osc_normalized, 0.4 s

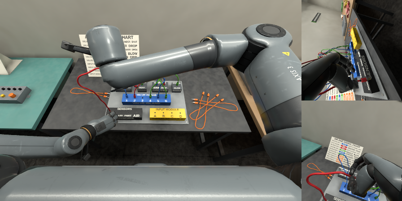R 475 168 385, 5 35 -94, 100 -10 2, 0, tips 18 35 108, 24 52 109, 6 45 63, -14 43 56. L 367 218 143, 64 22 -73, -38 92 -5, 24, tips 17 -26 124, 25 -67 125, 6 -67 125, -14 -68 121. Base. Head 0 57. Camera 120 0 714, 54 0 -84, 0 -100 0

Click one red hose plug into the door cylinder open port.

[0.000, 0.000, 0.000, 0.000, 0.000, 0.000, 1.00, 0.000, 0.000, 0.000, 0.000, 0.000, 0.000, 0.000, 0.000, 0.000, 0.000, 0.000, 0.000, 0.074, 0.010, -0.068, -0.007, 0.105, 0.000, 0.50, 0.000, 0.000, 0.000, 0.000, 0.000, 0.000, 0.000, 0.000, 0.000, 0.000, 0.000, 0.000, 0.000, 0.000, 0.000, 0.000, 0.000]
